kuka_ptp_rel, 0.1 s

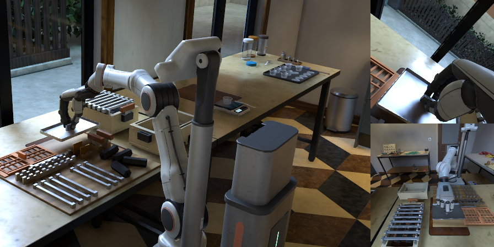R joints 24 25 77 13 46 -48, 770 -220 95, 12 0 -99, 99 -2 12, 4, tips 21 55 176, 33 80 178, 8 81 178, -14 59 80, -31 59 73. Torso joints 237. Base. Camera -575 1061 867, 49 -79 -38, -83 -55 8

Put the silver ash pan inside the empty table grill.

PTP_REL {A1 1.00, A2 -0.68, A3 -1.49, A4 -0.92, A5 2.84, A6 -0.86}
GRIP(0.0)
